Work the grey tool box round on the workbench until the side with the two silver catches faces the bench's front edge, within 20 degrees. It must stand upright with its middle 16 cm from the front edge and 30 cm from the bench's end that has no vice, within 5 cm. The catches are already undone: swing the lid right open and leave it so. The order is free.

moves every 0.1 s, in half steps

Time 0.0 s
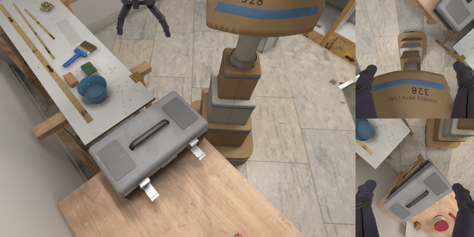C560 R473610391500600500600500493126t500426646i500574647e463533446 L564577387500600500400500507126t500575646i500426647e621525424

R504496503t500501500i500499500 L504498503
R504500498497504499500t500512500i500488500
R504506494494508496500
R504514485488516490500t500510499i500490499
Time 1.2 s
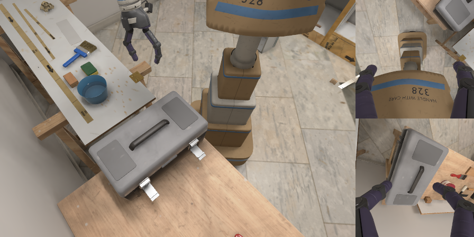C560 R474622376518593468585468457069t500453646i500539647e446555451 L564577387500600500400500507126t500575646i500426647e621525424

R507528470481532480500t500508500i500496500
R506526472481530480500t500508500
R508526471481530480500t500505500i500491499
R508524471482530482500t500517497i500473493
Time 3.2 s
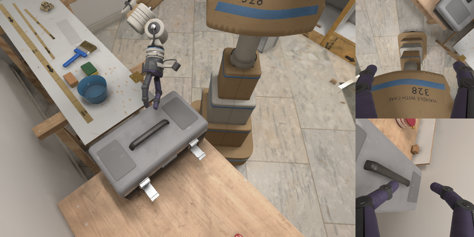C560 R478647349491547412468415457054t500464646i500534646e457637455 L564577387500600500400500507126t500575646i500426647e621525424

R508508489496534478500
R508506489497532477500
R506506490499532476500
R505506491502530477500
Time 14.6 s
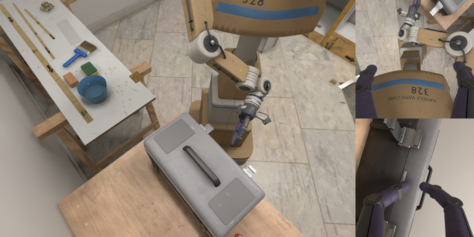C560 R550677330456519412506403476015t500484646i500516646e521627394 L564577387500600500400500507126t500575646i500426647e620526424

R493538512467484492500
R487538511471482490500
R486530507476484492500
R489520505481488494500
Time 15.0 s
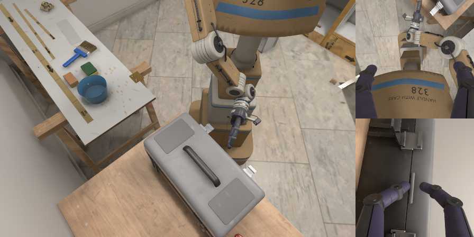C560 R548684331466504406502400495015t500484646i500516646e525630397 L564577387500600500400500507126t500575646i500426647e620526424

R496510504489492496500
hold
hold
R501498502500500500500
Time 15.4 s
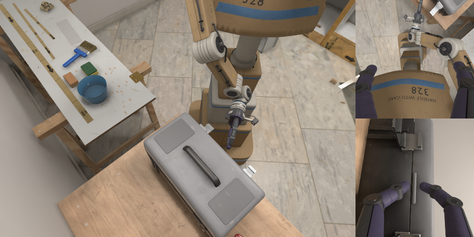C560 R547685332470500405500400500015t500484646i500516646e526631398 L564577387500600500400500507126t500575646i500426647e620526424

hold
hold
R486498489
R473500478
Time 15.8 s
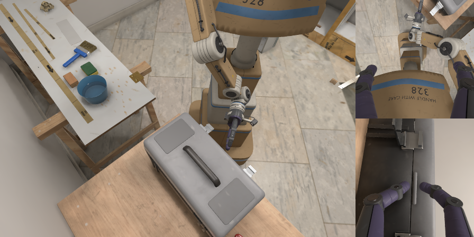C560 R546686331470500405500400500015t500484646i500516646e525631398 L564577387500600500400500507126t500575646i500426647e620526424

R473498478
R481498485
R486498489
R490494494
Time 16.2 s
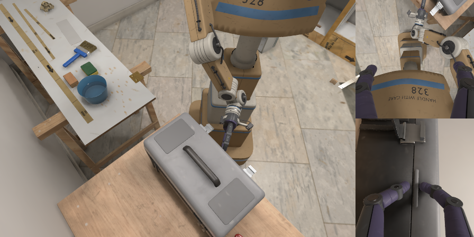C560 R541686326470500405500400500015t500484646i500516646e523631397 L564577387500600500400500507126t500575646i500426647e620526424

R495486498
R500476500499500498500
R497468499
R496464497
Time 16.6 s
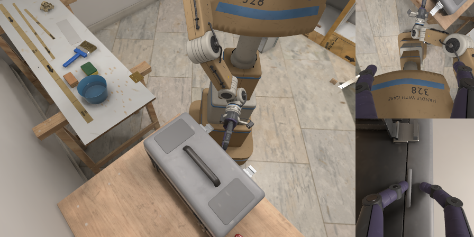C560 R541682326470501405499400500019t500480647i500516646e521627394 L564577387500600500400500507126t500575646i500426647e620526424

R493454495t500503499
R489444492t500505499
R486438489500502500500
R484436486501502497500t500504499
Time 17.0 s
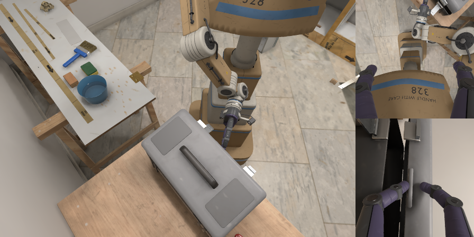C560 R539672324470502405499400499016t500483646i500516646e515620389 L564577387500600500400500507126t500575646i500426647e620526424

R479434484505500493500
R474430479508500489500t500502499i500496500
R470430475511500486500t500500501
R467434474512502483500t500499501
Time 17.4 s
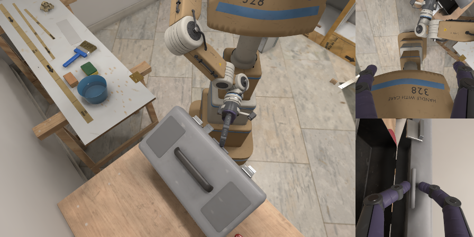C560 R534659320470511405490401492012t500484646i500513646e504608385 L564577387500600500400500507126t500575646i500426647e620525424

R464438473515502481500i500496500
R465440470520500477500i500496501
R462440468521498474500
R458444465519500475500i500495500e415532540
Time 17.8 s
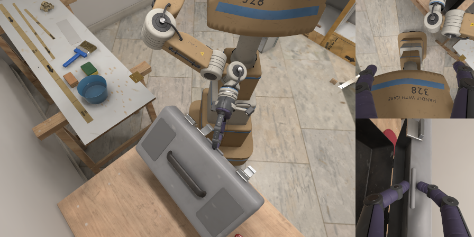C560 R526648314474529408473406478011t500483647i500511647e485605389 L564577387500600500400500507126t500575646i500426647e620525424

R456450461517500476500i500493499e440554545
R453454459520500477500t500504498i500494497e462572545
R448460459517500480500t500507497i500490495e483568537
R446466458513500485500
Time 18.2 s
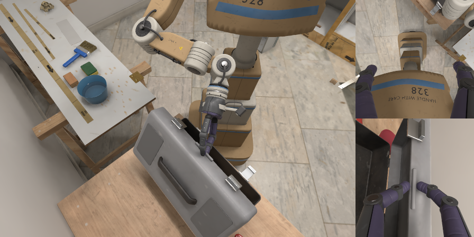C560 R518640307479543412460414468009t500484646i500510647e477619398 L564577387500600500400500507126t500575646i500426647e620525424

R444474459508500489500i500490496
R444480459507500492500
R444484459507500492500t500505499i500488495
R446488458507500492500t500506499i500486494
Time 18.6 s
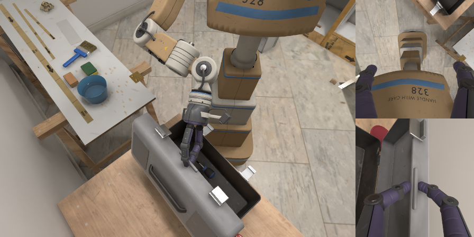C560 R506635297483550415454420463008t500486645i500511647e477621399 L564577387500600500400500507126t500575646i500426647e620525424

R446492458507500492500t500506498i500484493
R448494459508500494500t500507497i500483492
R453500463508500494500t500507497i500483492
R456502466505500493500
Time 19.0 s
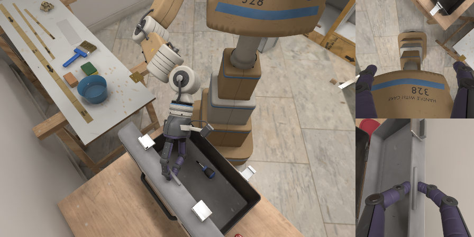C560 R494635288486555417449424459004t500488645i500509646e478616396 L563577387500600500400500507126t500575646i500426647e620525424

R458506469505500493500i500485494
R464508473504500496500
R472508480504502496500i500487494
R479506486t500505498i500490495
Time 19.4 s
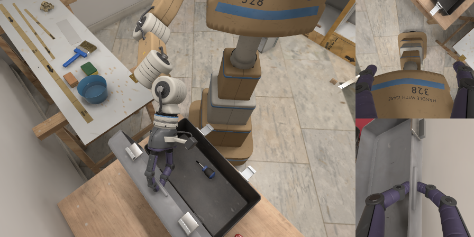C560 R487636282488558419446428457002t500488645i500507646e479611393 L563577387500600500400500507126t500575646i500426647e620525424

R488504493502500499500t500502499i500496498
R495502498t500499500i500501500
R499500503t500497500i500503500
Rt500495500i500505500
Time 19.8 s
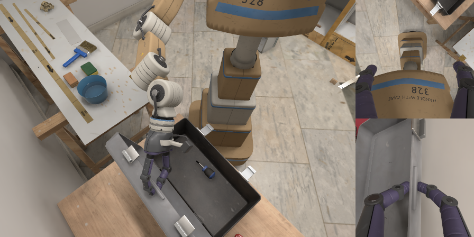C560 R485637281488558419446428456007t500486645i500509646e480610393 L564577387500600500400500507126t500575646i500426647e621525424

Rt500488501i500515500
Rt500492501
R504498503i500510501
hold
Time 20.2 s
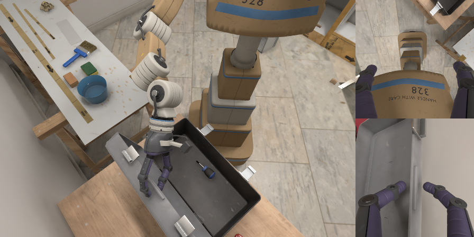C560 R485637281488558420446428456028t500477646i500522646e480610393 L564577387500600500400500507126t500575646i500426647e620525424

R504492509t500494500i500506500
R505484520i500505500
R508472538t500490500i500510500e478502511
R512452561t500481500i500519500
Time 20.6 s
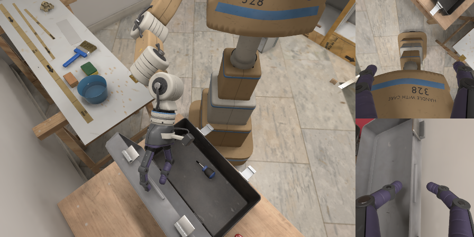C560 R486634286488558419446428456045t500468646i500530647e478611394 L564577387500600500400500507126t500575646i500426647e620525424

R514438578t500472500i500529500
R513430585502500499500t500464500i500536500
R510436575t500471500i500531499
R508452552
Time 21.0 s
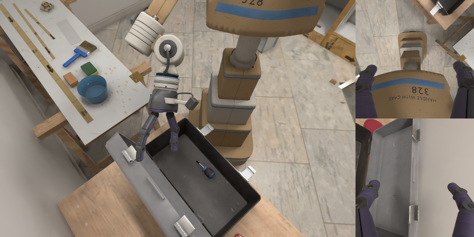C560 R488622300488558419446428456117t500432647i500566648e475613397 L564577387500600500400500507126t500575646i500426647e621525424

R508468534e505482491
R510466524498500501500t500498500i500503500e487464495
R512466523498498501500e453424508
R505476529502500499500e443412515
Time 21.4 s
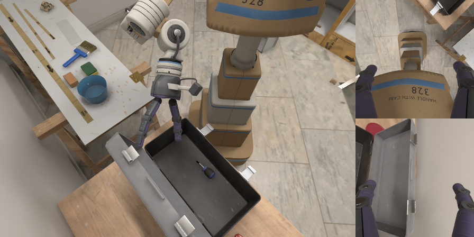C560 R490615306488557418447427457126t500425646i500574647e471605396 L564577386500600500400500507126t500575646i500426647e620525424

R499484530e454432516
R502490521e482464509
hold
hold
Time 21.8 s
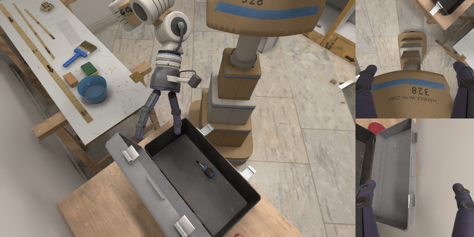C560 R489614309488558419446428457126t500425646i500574647e465596399 L564577387500600500400500507126t500575646i500426647e620525424

R504496503
hold
hold
hold
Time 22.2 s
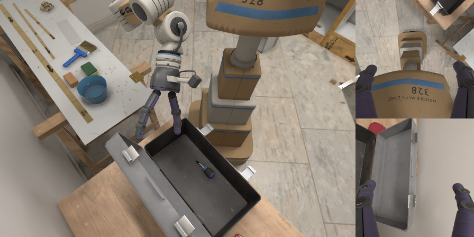C560 R489614309488558419446428456126t500425646i500574647e465596399 L563577387500600500400500507126t500575646i500426647e620525424

hold
R505496502
hold
hold
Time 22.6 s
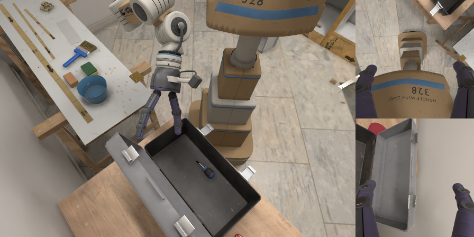C560 R489614309488558419446428456126t500425646i500574647e465596399 L564577387500600500400500507126t500575646i500426647e620525424

hold
hold
hold
hold
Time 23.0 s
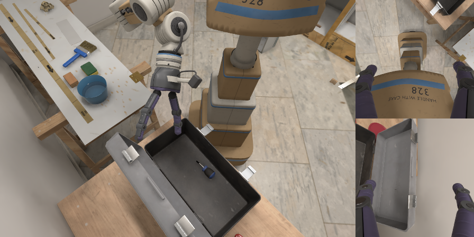C560 R489614309488558419446428456126t500425646i500574647e465596399 L564577387500600500400500507126t500575646i500426647e620525424

hold
hold
hold
hold
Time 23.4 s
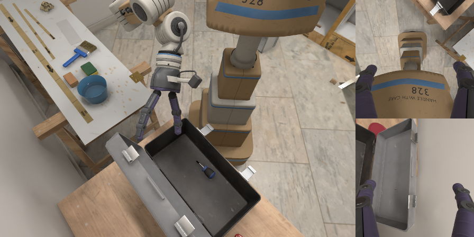C560 R489614309488558419446428456126t500425646i500574647e465596399 L564577387500600500400500507126t500575646i500426647e620525424

done
